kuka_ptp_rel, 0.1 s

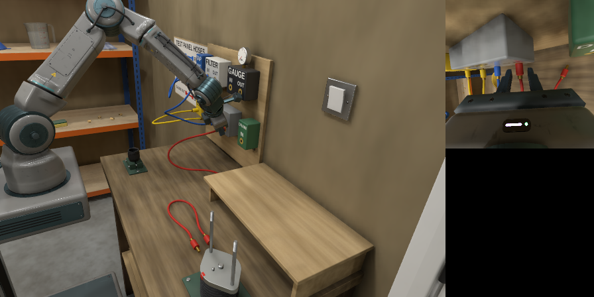R joints -20 38 -42 104 83 56 -60, 654 -4 174, 46 43 -77, -3 -86 -50, 33. Torso joints 516. Camera 128 -888 582, 47 77 -43, 86 -51 5

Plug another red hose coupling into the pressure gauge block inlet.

PTP_REL {A1 0.05, A2 -0.44, A3 -0.20, A4 0.25, A5 -0.37, A6 0.16, A7 0.02}
